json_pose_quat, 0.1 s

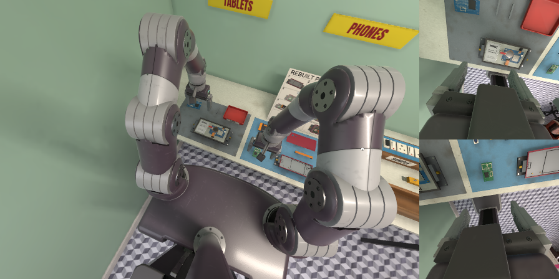R 339 -92 164, 0 0 -100, 0 -100 0, 94. L 454 253 208, 0 0 -100, 0 -100 0, 94. Camera 3 23 845, 41 16 -90, 36 -93 0
{"right": {"position": [0.339, -0.092, 0.164], "rotation": [0.000, -1.000, 0.000, 0.002], "gripper": 0.094}, "left": {"position": [0.454, 0.253, 0.208], "rotation": [0.000, -1.000, 0.000, 0.002], "gripper": 0.094}}

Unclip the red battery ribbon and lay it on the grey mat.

{"right": {"position": [0.337, -0.102, 0.165], "rotation": [0.000, -1.000, 0.017, 0.001]}, "left": {"position": [0.463, 0.238, 0.208], "rotation": [0.000, -1.000, 0.018, 0.001]}}
